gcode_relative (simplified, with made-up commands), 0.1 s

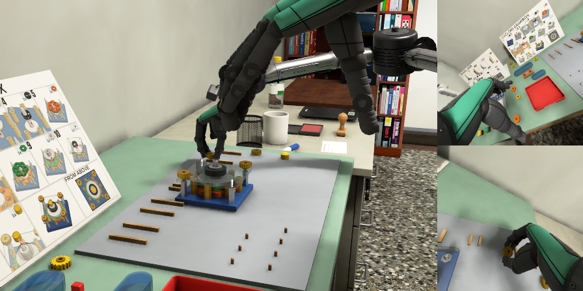R 666 -391 50, 0 0 -100, 86 -51 0, 18, tips 14 30 124, 24 63 126, 6 63 126, -10 40 59, -21 40 54. L 423 292 307, 0 0 -100, -100 0 0, 96, tips 15 12 123, 21 -106 124, 4 -106 125, -13 -107 122, -28 -104 102. Base. Camera 401 732 408, 21 -94 -28, -98 -22 1

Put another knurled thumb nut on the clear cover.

T1 G91 G1 X-0.7 Y17.7 Z11.2 A-0.1 B0.0 C3.9 S3.4
